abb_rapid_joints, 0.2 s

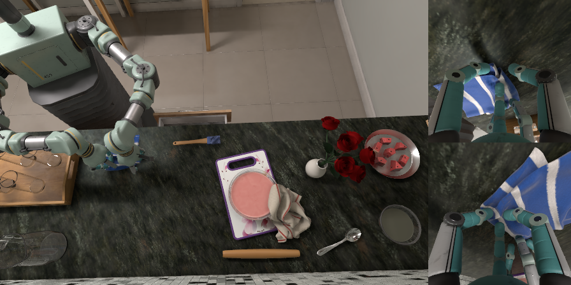R joints 95 2 -91 69 -119 100 119, 571 70 934, 10 11 -99, -14 99 9, 19, tips 0 -21 144, 13 8 144, -14 8 143. L joints 91 27 -84 68 -121 112 -3, 610 164 933, -1 -14 -99, 99 -14 1, 36, tips 0 25 146, 23 -13 147, -22 -13 146. Torso joints 303. Base. Camera 1020 394 1899, -34 11 -93, 41 91 -4
T_ROB_R: MoveAbsJ [95.4,2.2,-90.9,69.4,-118.8,100.1,118.6], vmax, fine, tool0;
T_ROB_R: g_MoveTo 18.8;
T_ROB_R: Set_thumb [0.0,-20.9,144.4];
T_ROB_R: Set_index [13.0,7.7,143.6];
T_ROB_R: Set_middle [-13.9,8.1,143.4];
T_ROB_L: MoveAbsJ [91.4,27.1,-83.9,68.4,-121.5,111.6,-2.7], vmax, fine, tool0;
T_ROB_L: g_MoveTo 35.6;
T_ROB_L: Set_thumb [0.0,25.3,146.4];
T_ROB_L: Set_index [23.0,-13.1,146.9];
T_ROB_L: Set_middle [-22.2,-12.7,146.4];
Set_torso [303.2];
Set_base [0.0,0.0,0.0];

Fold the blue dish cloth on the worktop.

T_ROB_R: MoveAbsJ [97.8,2.5,-90.5,68.8,-117.6,101.8,117.0], vmax, fine, tool0;
T_ROB_R: g_MoveTo 6.1;
T_ROB_R: Set_thumb [0.0,-18.8,144.2];
T_ROB_R: Set_index [12.9,7.1,142.9];
T_ROB_R: Set_middle [-13.8,7.5,142.7];
T_ROB_L: MoveAbsJ [94.1,26.4,-84.5,66.3,-120.7,113.7,-4.8], vmax, fine, tool0;
T_ROB_L: g_MoveTo 35.2;
T_ROB_L: Set_thumb [0.0,25.7,146.5];
T_ROB_L: Set_index [23.3,-13.3,146.9];
T_ROB_L: Set_middle [-22.0,-12.6,146.7];
Set_base [0.1,-0.1,0.0];
